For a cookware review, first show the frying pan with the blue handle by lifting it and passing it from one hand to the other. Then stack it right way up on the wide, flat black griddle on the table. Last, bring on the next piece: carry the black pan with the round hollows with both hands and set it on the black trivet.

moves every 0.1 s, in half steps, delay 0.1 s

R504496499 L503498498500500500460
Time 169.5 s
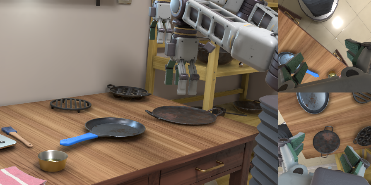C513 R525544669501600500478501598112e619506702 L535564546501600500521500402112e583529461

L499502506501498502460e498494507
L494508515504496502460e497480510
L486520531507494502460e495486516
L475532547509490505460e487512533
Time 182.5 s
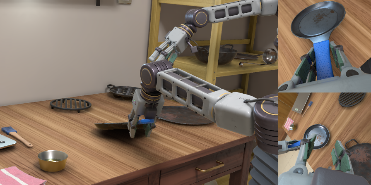C513 R526566656437572471538561569059e657498698 L510602582484588545595500532039e582560478

R506536472450528523500 L501410537518488507500
R508536471450528523500 L500420543516484505500
R506536472450528523500 L495430549514480505500
R505536474450528523500e479536519 L496448544512484506500
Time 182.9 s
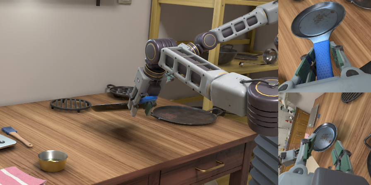C513 R526574651420548464537587533059e659502699 L509588591478587544589500545039e579553485

R505540471448526525500e468550524 L498462530513492507500
R506544468450520523500e459564529 L501476512
R508544464453514521500 L500484500513498507500
R508534471464508515500
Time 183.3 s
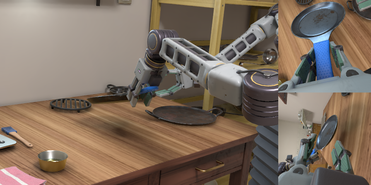C513 R527584645409520465524597493059e652514704 L508584595476587543588500548039e578551488

R507524480476504508500
R505510491490502503500
L504486499
hold
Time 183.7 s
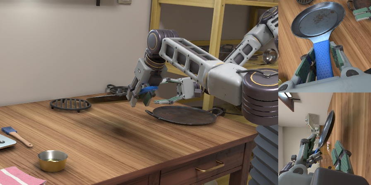C513 R528588642407513465520596482059e648518706 L508584595476587543587500549039e578551488

hold
hold
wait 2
R503492498
R505492496
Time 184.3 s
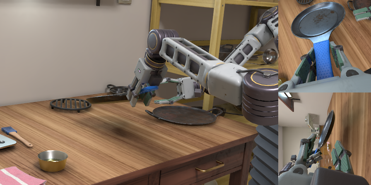C513 R527588642407513465521596482059e648518706 L508584595476587543587500549039e578551488

hold
hold
hold
R502490499e494500502 L502482499e505512486
R503476498e494488502 L502468499e505498486
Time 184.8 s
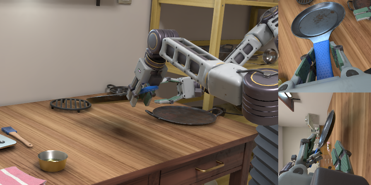C513 R528588642407513465521596482059e648517706 L508584595476587543587500549039e578551488

R503460498e494470502 L504452499516500508500e505480486
R504448499e494456502 L504438499519500511500e503468485
R504442499e497452500 L503434498519500511500e503464488
R503440498e498454501 L502434496517500509500e502462493
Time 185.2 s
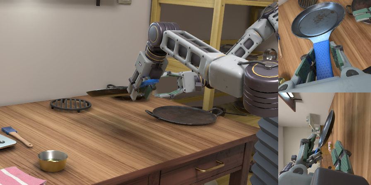C513 R528579642407513465520596482059e649508705 L508576596475586545587500549039e579542487

R503446498e496458501 L503438498e502462499
R503452498e493460500 L503442498515500509500e503464500
R503456498e490460503 L503448498515500509500e503466500
R503464498e482466503 L505458496e503472500
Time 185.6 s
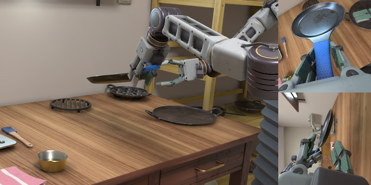C513 R528568642407513465520596482059e649498705 L508565596474585546587500549039e579532486

R503480498e485482504 L505474496e502492503
L505486496e502506506
R504498499e496506501
Re503508500
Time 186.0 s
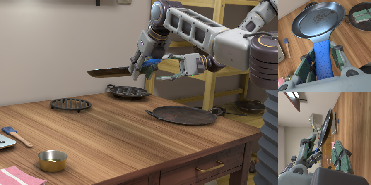C513 R528565642407513465521596482059e647494706 L508563595474585546587500549039e579530487

hold
hold
hold
hold
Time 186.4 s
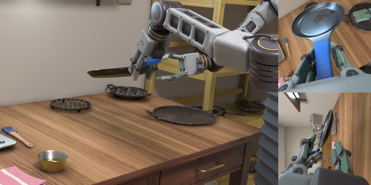C513 R528565642407513465520596482059e648495706 L508562596474584547587500549039e579531486

L503488498513500507500
hold
hold
hold
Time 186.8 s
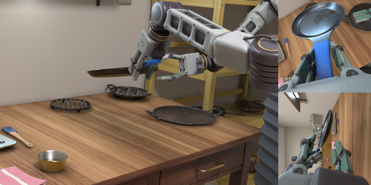C513 R528566642407513465520596482059e648495706 L508562595473584547587500549039e579531486

R495498496500500503500
R485502494498500504500
R469506489495502504500
R457508487494502505500
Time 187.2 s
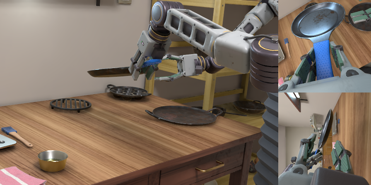C513 R524567641407511465519596480059e643498707 L508562595473584547587500549039e579531486

R452506484495502506500
R451504482496502505500
R453502481498502504500
R455500481498502504500
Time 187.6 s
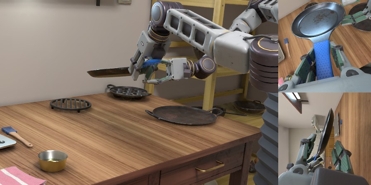C513 R512569638406506466515596477059e631505707 L508562596474584547587500549039e579531486

R461498482
R465498484500500503500
R475498487
R484496492
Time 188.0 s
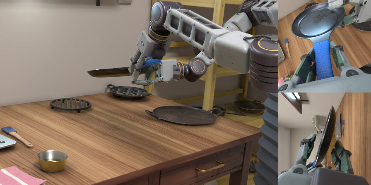C513 R504570635406504466513596476059e623509706 L508562595473584547587500549039e579531486

hold
hold
R503496498501500502460
R503496498501500502460
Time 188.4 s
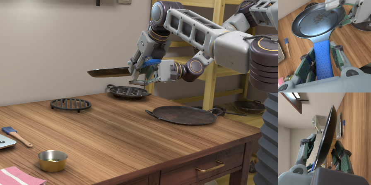C513 R503570635406504466513596476057e622510706 L508562595473584547587500549039e579531486

R503496498500500500460
R504494499500502500460
R503494498500500500476
R503492498500500503500
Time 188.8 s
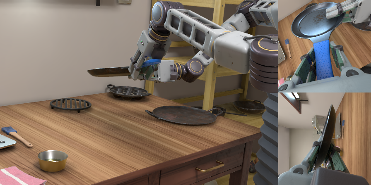C513 R503570635406506466514596477012e622510706 L508562596472583547588503548039e579531485

L503490498513498500500
L503490498
hold
hold
hold
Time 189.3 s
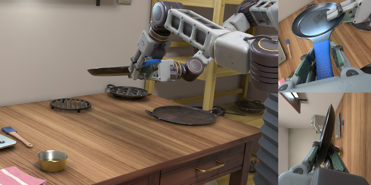C513 R503570634406506466515596477010e623509706 L508562596472583548588502548039e580531485

hold
R506490498
hold
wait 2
L502498499499498496536
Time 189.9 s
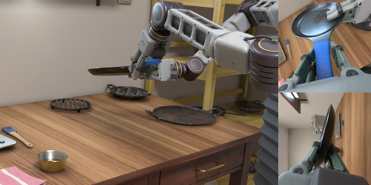C513 R503570635406507466515596478010e623509706 L508562596472583548588501548039e580531485

hold
hold
hold
hold
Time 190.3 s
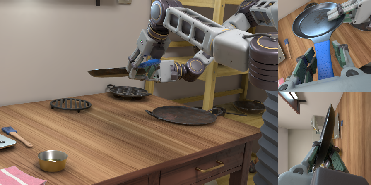C513 R504571635406507466515596478010e623509706 L508562596474584547588500548074e579531486

hold
hold
hold
L505492496
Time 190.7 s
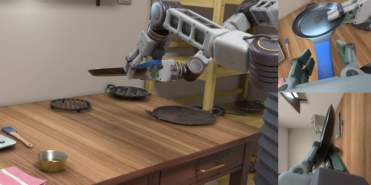C513 R503570635406507466515596478010e623509706 L508562596474584548587500549075e579531486

L508484491
R502488496498500507500 L514472482
R502490496503500510500 L519460473
R505494496511500514500 L521456461
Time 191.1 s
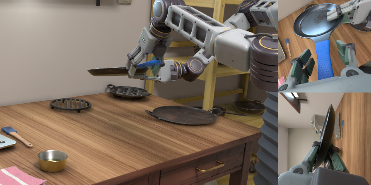C513 R503570634406506466513597480010e622510706 L510557593474584548587500549075e579530482

R505498496521500517500 L523458455
R511504501523502517500 L526466442
R524506512519506515500 L530476434
R545514526512510509500 L531482428
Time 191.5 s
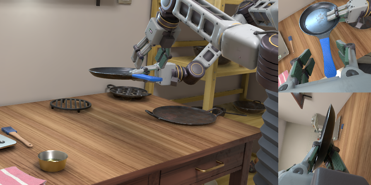C513 R505573636405504469505600498010e622510706 L515551581473584548587500549075e582529471

R564518541505516504500 L532484427
R577524552500520500500 L532484427
R583526559497520500500e536482505 L533486424
R585528561496520498500e537486502 L530486424
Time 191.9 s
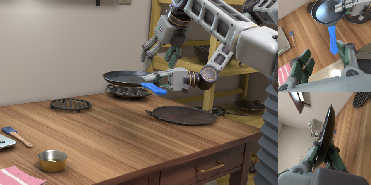C513 R521580646402508482508600501010e630505707 L521548566473584548587500549075e587530457

R585528561496522498500 L530486424
R586530560498522497500 L531486426
R585528558499522498500 L530484424
R583528559499522498500 L530486427
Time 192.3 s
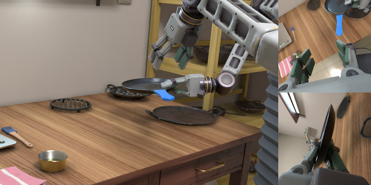C513 R538588660401514499514599500010e637501707 L527545551473584548587500549075e595530444

R585530561499522498500 L529486430
R585530561499520498500e514496499 L526490442
R585530558499520498500e510498500 L518492458
R581528556499518498500 L511494474
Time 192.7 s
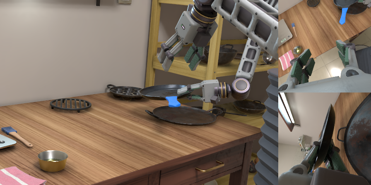C513 R556596673403519514519598498010e640498707 L532543539473584548587500549075e602530435

R575530551498512501500
R565528546498506504500e476506501
R556526537e466514501
R545520529e466516501
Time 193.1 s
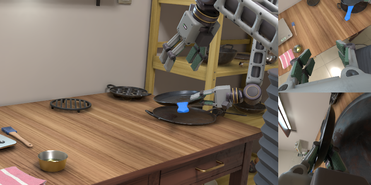C513 R569603683404521520521598496010e637498707 L532543538474584548587500549075e603530434

R533512520e471512502
R521504511e478510501
L505496496
hold
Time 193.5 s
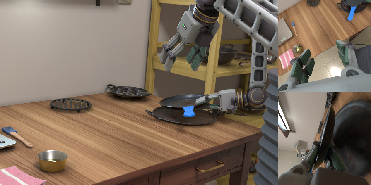C513 R574606686404522520522598496010e634499707 L532543538474584548587500549075e603530434

hold
hold
R503494500
R503498500499500506500
R500504500
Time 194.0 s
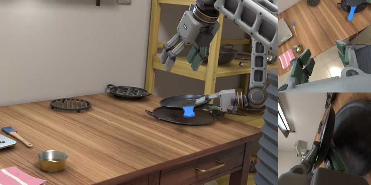C513 R574607687405522520522598496010e633499707 L532543538474584548587500549075e603530434

R498508501498502504500
R497512500498500504500
R497510500500500503500
R500506500
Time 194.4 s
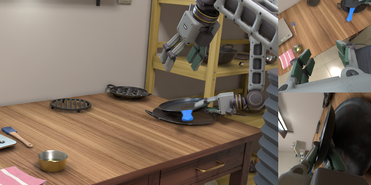C513 R572612687405525520524597496010e631502707 L532543538474584548587500549075e603530434

R501500502500500503533
R499494498495500491500
R497490500493500478533
R496490501491500469500
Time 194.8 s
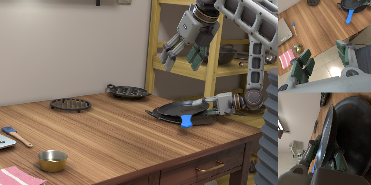C513 R571612687408534520533594494050e634497707 L532543538474584548587500549075e603530434

R498492501490500465500
R502492499492500466500
R509496495492500470500
R522498493494500479500
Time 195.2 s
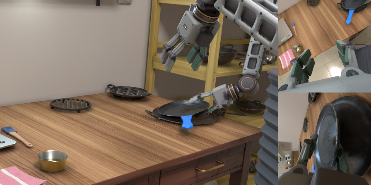C513 R571612687419555518554583489050e641486704 L532543538474584548587500549075e603530434

R534496492496500488500
R541494491497498492500
R541494491498498491500e517482492
R537496492497500487500
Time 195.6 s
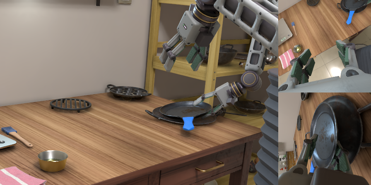C513 R577612686422561516559579488050e642483703 L532543538474584548587500549075e603530434

R531496491495500481500
R525498496494500472500
R522496496492500470500
R519488495495500481500
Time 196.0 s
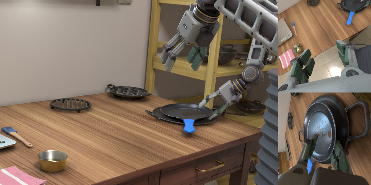C513 R583613685435575514573567485050e645475700 L532543537474584548587500549075e603530434

R518476494500498493500
R520460493502490499500
R515448493504478499488
R491446492506464498500
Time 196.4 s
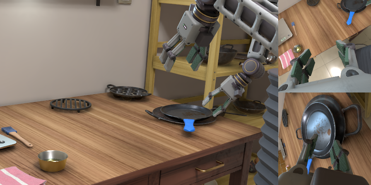C513 R586606684437577510576564491049e649466695 L532543538474584548587500549075e603530434

R464456495508452494500
R440472498512446493500e520496493
R427484500514446495500
R440490501512456496500
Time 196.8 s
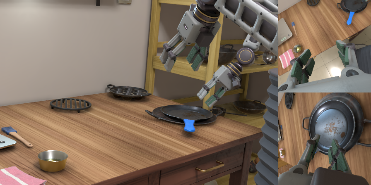C513 R574600683440579492576560525038e654464693 L532543537474584548587500549075e603530434

R468492504509474498500
R484492502507484500500
R487492503507484500500
R485494504507484500500
